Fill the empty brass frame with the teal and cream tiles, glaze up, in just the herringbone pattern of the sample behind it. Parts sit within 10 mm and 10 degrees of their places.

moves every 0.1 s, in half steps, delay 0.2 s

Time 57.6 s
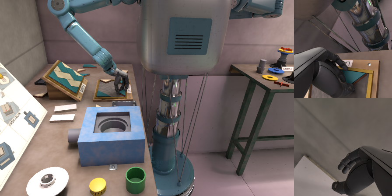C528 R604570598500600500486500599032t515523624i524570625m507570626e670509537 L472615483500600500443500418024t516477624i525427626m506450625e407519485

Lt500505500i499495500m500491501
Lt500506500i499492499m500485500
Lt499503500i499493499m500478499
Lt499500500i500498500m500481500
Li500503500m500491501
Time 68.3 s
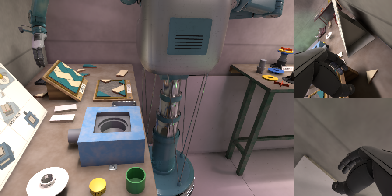C528 R604570598500600500486500599032t515523624i524570625m507570626e670509537 L372584480505600502468500595037t515479625i524427625m506427625e406483484

L510582471499482503500
L507558479501482502500
L506538486501486502500
L504520494
L502508499500498500500
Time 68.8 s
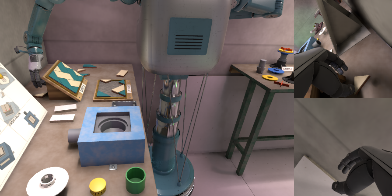C528 R604570598500600500486500599032t515523624i524570625m507570626e670509537 L371606471504600502460500592037t515479625i524427625m506427625e404502487

hold
hold
L500520500498500501500
L500538500498498501500
L500546500
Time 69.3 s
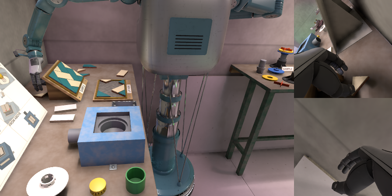C528 R604570598500600500486500599032t515523624i524570625m507570626e670509537 L371608470504600502457499590037t515479625i524427625m506427625e405505487

L500540500t500496499i500502500m500503500
L502530499500500500500t500493499i500504500m500505500
L500518500i500504500m500505500
Li500504500m500505500
Lt500503500i500504500m500505500
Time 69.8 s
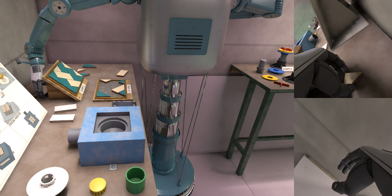C528 R604570598500600500486500599032t515523624i524570625m507570626e670509537 L371618470504600502456500590032t516476624i524429625m506429625e406516489

Lt500501500i499500500m500501500
Lt500495499i499501500m500501499
Lt500489498i499503499m500503498
Lt501487498i500506499m500505498
Lt501490497
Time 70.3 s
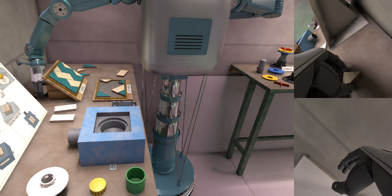C528 R604570598500600500486500599032t515523624i524570625m507570626e670509537 L371619470504600502456500590028t515475624i524432625m506434625e406517489

Lt501489497i499507498m500507498
Li499508498
hold
hold
hold
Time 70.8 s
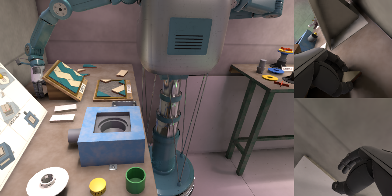C528 R604570598500600500486500599032t515523624i524570625m507570626e670509537 L371619470504600502456500590023t515472624i524432625m506435625e406517489

hold
L500498500
L500492500
L500482500
L500472500
L498460501
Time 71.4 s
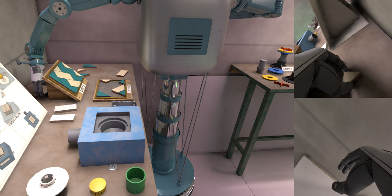C528 R604570598500600500486500599032t515523624i524570625m507570626e670509537 L371618470504600502456500590023t515472624i524433625m506435625e406516489

L498450505500504500500
L497438508500508500500
L497426513499510498500
L495420516499512498500
L493424517500512500500
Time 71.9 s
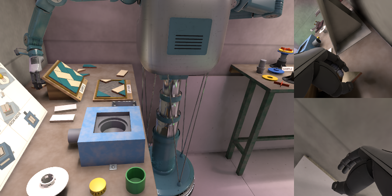C528 R604570598500600500486500599032t515523624i524570625m507570626e670509537 L371605471503600501459500591023t515472624i524433625m506435625e404503487

L494428519500508500500e508442485
L497426521502504499500
L513428527502496499500
L539436534499482498500
L566454543499466498500t502488497
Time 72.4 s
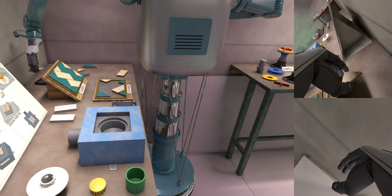C528 R604570598500600500486500599032t515523624i524570625m507570626e670509537 L369587476504600501466500594023t515472624i524433625m506435625e406486484

L588474548500456500500
L600494545502448499500
L605510537501446497500
L604530529501446497500m500504499
L602548521499448498500
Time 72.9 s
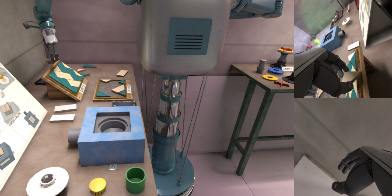C528 R604570598500600500486500599032t515523624i524570625m507570626e670509537 L390577487503600503436500576023t516472624i524433625m506436625e409474482

L600560518500450500500
L596566515502454499500
L594568514502454499500
L592570515499452498500
L591570513499452498500
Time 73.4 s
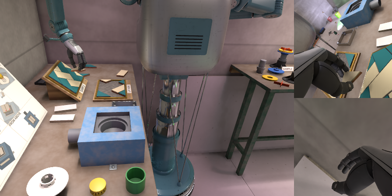C528 R604570598500600500486500599032t515523624i524570625m507570626e670509537 L417591492502600504409500541023t516472624i524433625m507435625e409476481

L588570508502454499500
L576560505502460499500
L555544504500472500500
L535528503500484500500
hold
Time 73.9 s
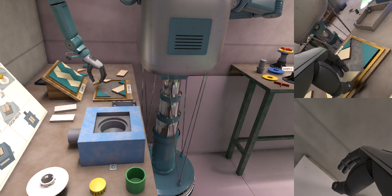C528 R604570598500600500486500599032t515523624i524570625m507570626e670509537 L439608495501600504400501501023t516472624i524433625m507435625e405490483

L503502501500498500500
hold
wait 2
L501504502
L501508502501500502500
L501512502
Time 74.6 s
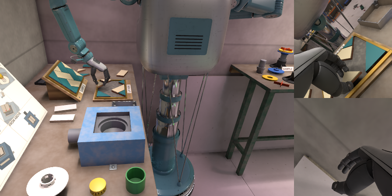C528 R604570598500600500486500599032t515523624i524570625m507570626e670509537 L442611495500600504400500496023t516472624i524433625m507435625e405494483

L500514500
L500514500
L500510500t501491498i499506499m500503499
L500506500t500497500i499502500m500501500
L500504500t500501500i500499500m500499500
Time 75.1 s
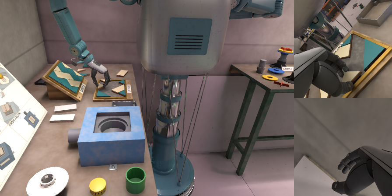C528 R604570598500600500486500599032t515523624i524570625m507570626e670509537 L442614495500600504400500496023t516472624i524433625m507435625e405497484

Lt500501500i500499500
Lt500501500i500498500m500498500
Lt500502500i500498500m500497500
Lm500496500
Lt500502500
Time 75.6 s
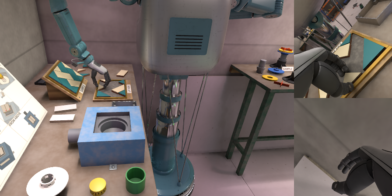C528 R604570598500600500486500599032t515523624i524570625m507570626e670509537 L442615495499600504400500496027t516474624i524431626m507434625e405498484

L500496500t500502500m500498500
L500488500
L495478507502506499500t500506500i499496500m500495500
L484474521502518499500t500506500i499494500m500494500
L469472542497532499500
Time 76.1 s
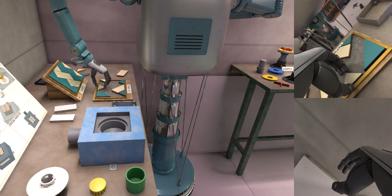C528 R604570598500600500486500599032t515523624i524570625m507570626e670509537 L442613495499600504400500496032t515477624i524429626m507430625e405497484

L452474561493550499500
L439478570492560502500
L432486576495564503500
L431492576497566504500
L432498576499566503500
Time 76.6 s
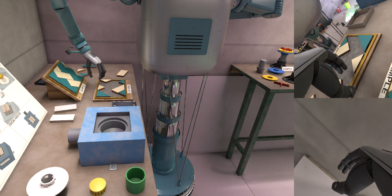C528 R604570598500600500486500599032t515523624i524570625m507570626e670509537 L431606509501600501407501536044t515482624i523423626m507424625e404496487

L432500576500566500500
L432502576500566500500e509570554
L438504568500562500500
L448504557500552500500
L452508543500546500500
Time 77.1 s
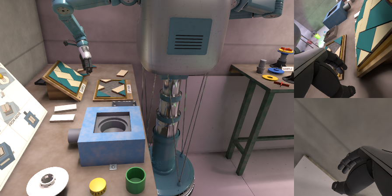C528 R604570598500600500486500599032t515523624i524570625m507570626e670509537 L413605529501600500443500582044t515482624i523423626m507424625e405513496

L448510539500546500500
L448512534500544500500
L456512528500538500500
L471510519501526502500
L488504508501512502500
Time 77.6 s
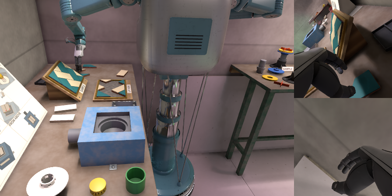C528 R604570598500600500486500599032t515523624i524570625m507570626e670509537 L400607540501600499477501597044t515482624i523423626m507424625e409523507

hold
hold
L500518500
L502534499502502499500
L502540499
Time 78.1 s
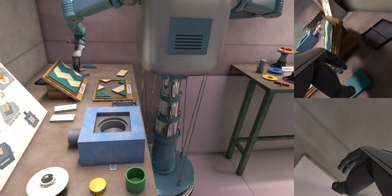C528 R604570598500600500486500599032t515523624i524570625m507570626e670509537 L396608542500600500489500599044t515482624i523423626m507424625e409524510

L502536499
L502526499
L500516500
L500508500
hold
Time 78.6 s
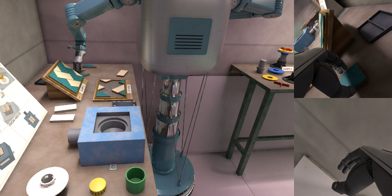C528 R604570598500600500486500599032t515523624i524570625m507570626e670509537 L397617542501600500489500599044t515482624i523423626m507424625e412529512

hold
Li500503500m500503500
Li500505500m500505500
Li500502500m500499500
Lt500493499i500502499m500501499
Lt500492499i500502499m500502499
hold
Lt500495500
Lt500495500i500503500m500503500
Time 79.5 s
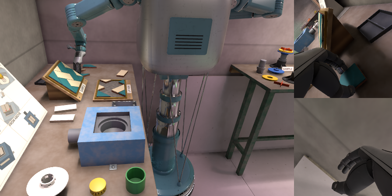C528 R604570598500600500486500599032t515523624i524570625m507570626e670509537 L397618542500600500489500599039t515480624i524426625m507425625e412529513

Lt500495500
Lt500494499i500503500m500504500
Lt501493499i500503500
Lt501492498m500504499
Lt501490498i500503500m499505499
Li499503499m499505498
Lt501488497i499504499m499506498
L500502500
L500502500
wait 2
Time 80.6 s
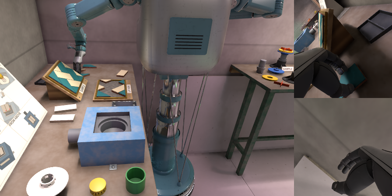C528 R604570598500600500486500599032t515523624i524570625m507570626e670509537 L397617542500600500489500599034t515477624i523429625m506427625e412529513

L500500500
L500496500
L500484500
L504472498500502500500
L520464495500508500500
L541462489500516500500
L570460479500528500500
L593460472498536501500
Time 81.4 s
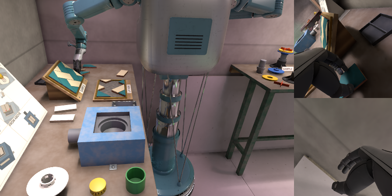C528 R604570598500600500486500599032t515523624i524570625m507570626e670509537 L397613542500600500491500600034t515477624i523429625m506427625e410526510

L606468466498540501500
L612476461500540500500
L611482450499538498500
L607486441499536498500
L601492428499534498500
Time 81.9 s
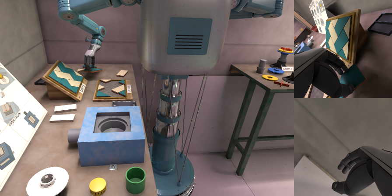C528 R604570598500600500486500599032t515523624i524570625m507570626e670509537 L422603534499600500524500597034t515477624i523429625m506427625e407520503

L591498417499530498500
L579506408499526498500
L569512399499522498500
L558516391499518498500
L549518387499512498500
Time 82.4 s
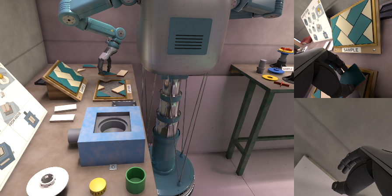C528 R604570598500600500486500599032t515523624i524570625m507570626e670509537 L447602514499600501551500586034t515477624i523429625m506427625e409526501

L540522387497508499500
L534522392497506499500e516530470
L524518413500504500500e514524475
L517512438e511516481
L506506468
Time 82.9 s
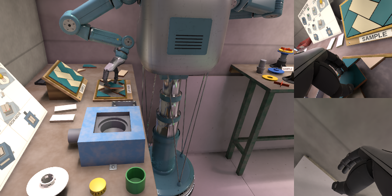C528 R604570598500600500486500599032t515523624i524570625m507570626e670509537 L459607487500600500560500580034t515477624i523429625m506427625e413535492

L502502490
hold
hold
hold
L501502502
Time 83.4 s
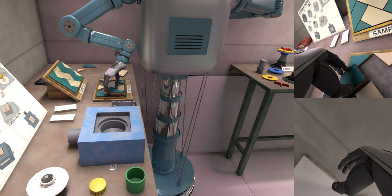C528 R604570598500600500486500599032t515523624i524570625m507570626e670509537 L461609476500600500561500579034t515477624i523429625m506427625e415537490

L502508504
L502514504
L501516502
L498516501
L500514500t501488497
